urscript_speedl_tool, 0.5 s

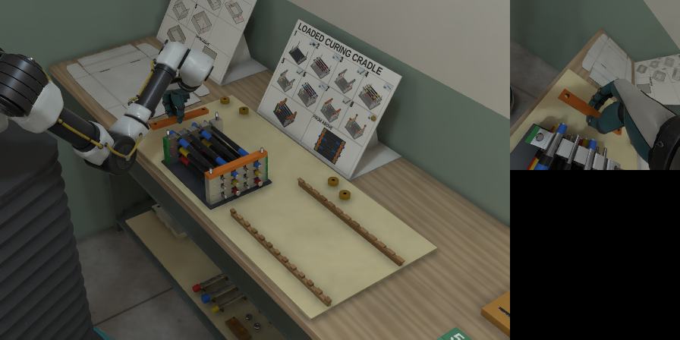R -222 1040 1669, -1 100 1, -58 -1 82, 15, tips 15 30 124, 23 60 125, 6 60 125, -10 42 57, -22 41 51. Base. Camera 1138, 0 59 81, 100 0 0

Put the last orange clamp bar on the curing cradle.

speedl(in_tool([0.003, -0.125, -0.084, -0.06, -0.01, 0.02]), a=5)
rq_move(254)
set_thumb([0.000, 0.000, 0.000])
set_index([0.000, 0.000, 0.000])
set_middle([0.000, -0.003, 0.000])
set_ring([0.000, 0.003, -0.002])
set_little([0.000, 0.000, 0.000])
set_base([0.000, 0.000, 0.000])
